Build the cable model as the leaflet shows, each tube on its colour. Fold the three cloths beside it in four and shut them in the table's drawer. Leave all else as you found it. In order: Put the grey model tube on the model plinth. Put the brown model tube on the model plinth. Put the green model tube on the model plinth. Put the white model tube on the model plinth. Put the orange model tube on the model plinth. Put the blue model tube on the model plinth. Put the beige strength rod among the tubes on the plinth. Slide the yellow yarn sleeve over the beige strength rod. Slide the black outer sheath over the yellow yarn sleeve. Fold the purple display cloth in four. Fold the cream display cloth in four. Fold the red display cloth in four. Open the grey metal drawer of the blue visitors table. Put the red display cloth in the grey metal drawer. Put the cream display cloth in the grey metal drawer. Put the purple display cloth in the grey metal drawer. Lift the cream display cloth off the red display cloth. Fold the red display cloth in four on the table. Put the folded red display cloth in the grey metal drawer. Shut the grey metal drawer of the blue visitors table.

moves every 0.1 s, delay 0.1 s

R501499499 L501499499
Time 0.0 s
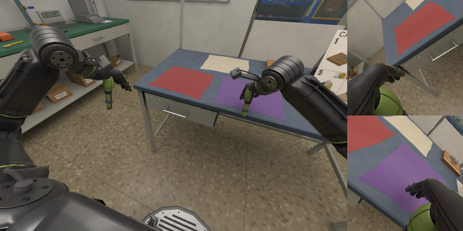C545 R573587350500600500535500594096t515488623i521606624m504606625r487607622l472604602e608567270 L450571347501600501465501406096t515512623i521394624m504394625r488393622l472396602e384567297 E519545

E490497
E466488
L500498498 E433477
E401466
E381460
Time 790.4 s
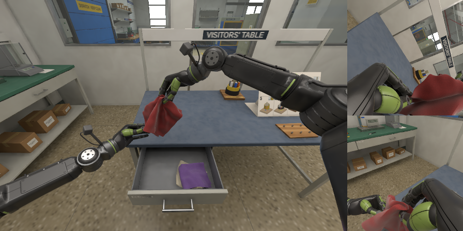C536 R491559356452582470445498583000t515543622i521558625m504558625r487553621l472555609e585538302 L472587352597489520518482403000t513458625i519451625m503451626r487453622l472451610e377585265 E500536

R503492502 L495482502508501510500
R503491502 L495481502508502511500t505475489
R503491501 L496481502508502511500
R503491501 L495481502508501511500
R504492501 L495482502508501511500
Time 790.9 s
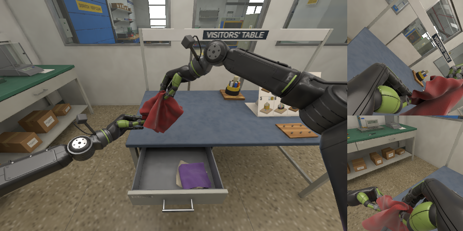C536 R492555357452582470445498584000t515543622i521558625m504558625r487553621l472555609e584537302 L469578353598505518518500402000t512458625i519451625m502451625r487453622l472451610e374572266 E500536

R503492501 L495481502508502511500
R503491502 L496481502508502511500
R503491502 L496481502508501511500
R504492501 L496481502508501511500
R504492501 L496481502508501511500
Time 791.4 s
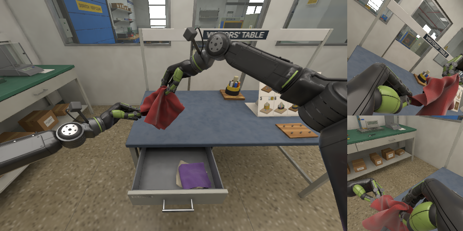C536 R493551358452582470445498583000t515543622i521558625m504558625r487553621l472555609e583535302 L466569355596522517513518403000t512458625i519451625m502451626r487453622l472451610e372559267 E500536

R504492502501501500500 L497481502508502511500
R503492501503500500500 L498481501508502511500
R504492500505500499500 L500482501508502511500
R504492499507500499500 L502482501508501511500
R504493498508500499500 L504483500508501511500
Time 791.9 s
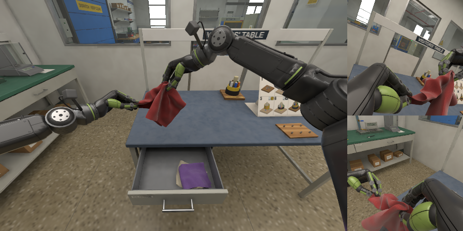C536 R495547359453585475445493583000t515543622i521558625m504558625r487553621l472555609e584533301 L465561356590538519505535406000t512458624i519451625m502451626r487453622l472451610e373548267 E500536

R504493497509500499500e507493495 L504482499508501511500
R504493497509500498500 L504483499508502511500
R504493498509500498500 L504483500508502511500
R504494498509500498500 L504483500508501511500
R504494498509500498500 L504482500509501511500
